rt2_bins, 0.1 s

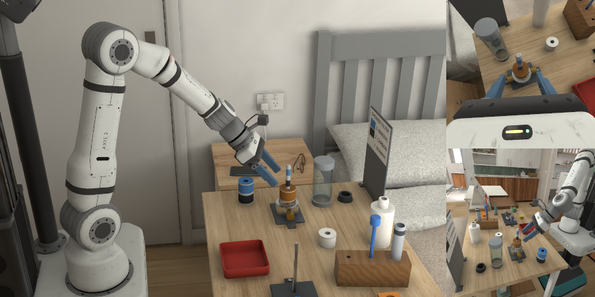R 537 145 903, 62 -22 -75, -35 -94 -1, 66. Camera 211 -1063 1612, 14 88 -45, 99 -17 -3

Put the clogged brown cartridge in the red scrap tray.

0 133 127 122 128 128 128 101
